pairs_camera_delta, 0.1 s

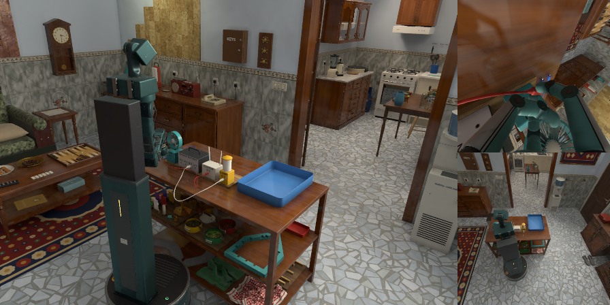R -476 33 2356, -18 41 90, -21 -91 37, 21, tips 0 30 106, 11 6 150, -12 7 150. Base. Camera 1040, 3 -92 -39

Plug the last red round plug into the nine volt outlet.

position x=+26 y=+6 z=-18 rotation rx=+0.8 ry=+16.1 rz=+9.6 grip=+1 thumb thumb_x=+0 thumb_y=+0 thumb_z=+0 index index_x=-24 index_y=-14 index_z=-19 middle middle_x=+23 middle_y=-14 middle_z=-18 | base forward=+0 left=+0 turn_left=+0.0
